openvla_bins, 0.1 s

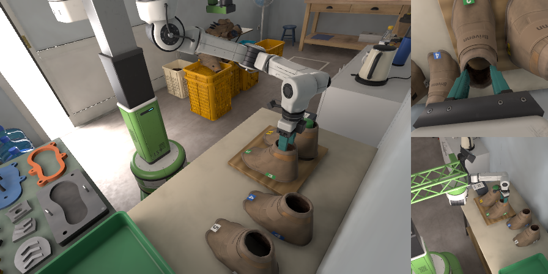R 296 27 761, 9 77 63, 69 -51 52, 46. Base. Camera 701, -9 -77 -63

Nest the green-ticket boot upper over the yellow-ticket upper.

128 127 127 128 128 128 141 128 128 128
